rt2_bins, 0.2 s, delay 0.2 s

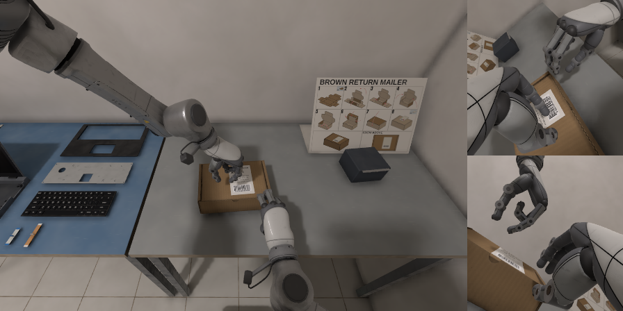R 454 -88 100, 78 6 -62, 62 4 79, 25, tips 15 30 134, 26 72 135, 7 71 135, -11 43 71. L 518 24 143, -1 13 -99, -7 99 13, 11, tips 15 -31 134, 17 -70 135, 7 -47 80, -11 -43 71. Base. Head 0 47. Camera 135 -2 658, 68 0 -73, 0 -100 0

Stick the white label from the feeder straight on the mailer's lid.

0 142 105 142 128 128 128 119 127 122 128 128 134 128 128 134 128 128 128 128 131 160 135 128 128 128 172 127 134 128 128 123 128 128 128 128 128 128 128 128 128 128 128 128
